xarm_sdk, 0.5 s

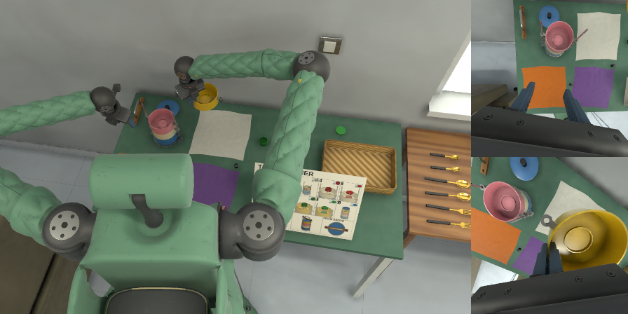R 780 26 289, 0 0 -100, 55 -83 0, 3. L 642 272 347, 23 -9 -97, -38 -93 0, 56. Base. Camera -306 -233 1672, 51 5 -86, 2 -100 -5
right.set_servo_cartesian([779.6, 25.9, 289.0, -179.9, -0.2, 33.5])
right.set_gripper_position(23)
left.set_servo_cartesian([641.8, 272.5, 347.4, -179.9, -14.2, -22.2])
left.set_gripper_position(433)
base.move(0.0, 0.0, 0.0)

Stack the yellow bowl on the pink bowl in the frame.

right.set_servo_cartesian([778.6, 148.5, 291.5, -180.0, -0.4, 32.6])
right.set_gripper_position(1)
left.set_servo_cartesian([641.8, 272.5, 348.0, -179.9, -14.2, -22.2])
